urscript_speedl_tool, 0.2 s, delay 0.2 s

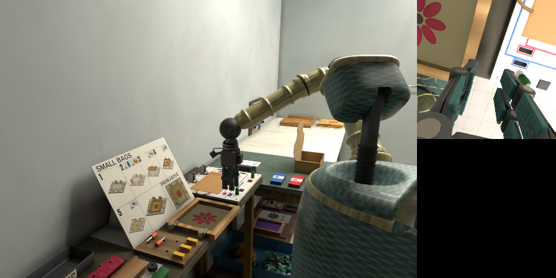R 87 514 1235, 1 100 0, 43 0 90, 35. Camera 595, 0 25 97, 100 1 0

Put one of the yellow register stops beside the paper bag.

speedl(in_tool([0.002, -0.236, -0.002, 0.00, 0.00, 0.00]), a=5)
rq_move(176)
